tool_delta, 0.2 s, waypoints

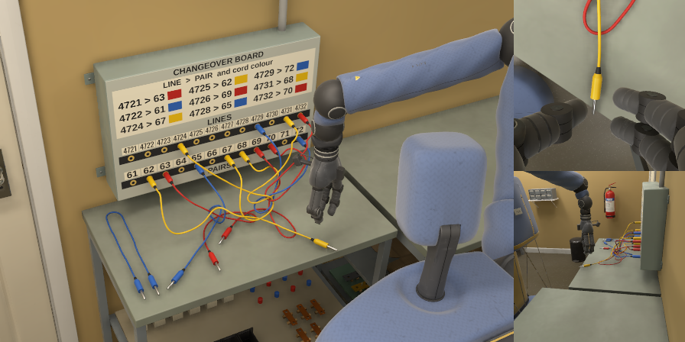R 208 1199 1436, 4 100 -2, 49 0 87, 22, tips 0 -23 176, 15 22 178, -15 22 178. Base. Camera 1312, 2 60 80, 100 -3 0

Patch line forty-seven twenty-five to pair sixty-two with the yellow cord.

R499498527500500500498t500502500i500499500m500499500 B500500500
